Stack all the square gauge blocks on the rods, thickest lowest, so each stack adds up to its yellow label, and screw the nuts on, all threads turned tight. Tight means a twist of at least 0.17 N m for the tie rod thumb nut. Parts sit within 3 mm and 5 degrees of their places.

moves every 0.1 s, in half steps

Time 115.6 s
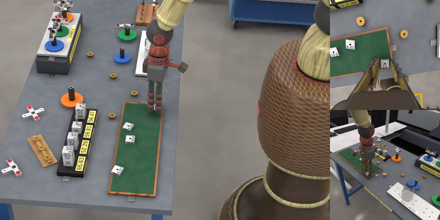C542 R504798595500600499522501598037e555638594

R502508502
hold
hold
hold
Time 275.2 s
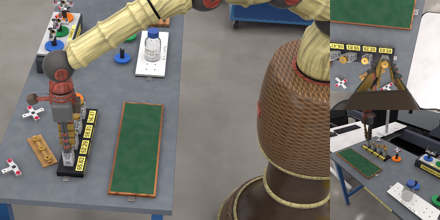C542 R440782530500600500505500400021e533671560

R502496502500600500500
R502496502498626500500
R502496502498626500500
R502496502498628500500
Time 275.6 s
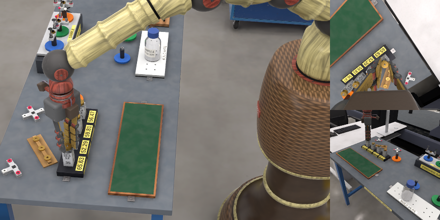C542 R440782530500600499428500431021e533671560

R502496502498628500500
R502496502498628500500
R502496502498628500500
R502496502498628500500
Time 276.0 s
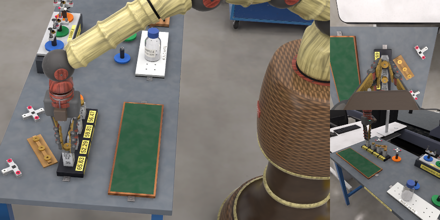C542 R440782530500600499401500513021e533671560

R502496502498628500500
R502496502498628500500
R502496502498628500500
R502496502498628500500
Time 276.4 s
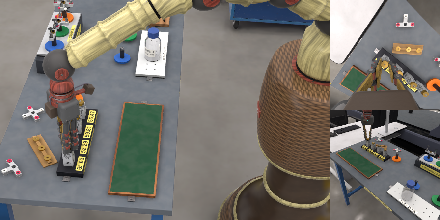C542 R440782530500600499448500585021e533671560

R502496502498628500500
R502496502498628500500
R502496502498628500500
R502496502498628502500
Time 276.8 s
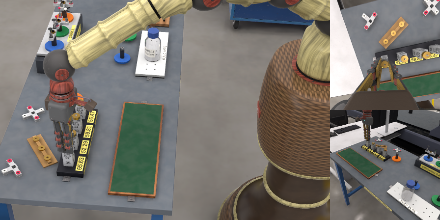C542 R441782530500600500534501594021e533671560

R502496502498630502500
R502496502498630500500
R502496502498628500500
R502496502498628502500
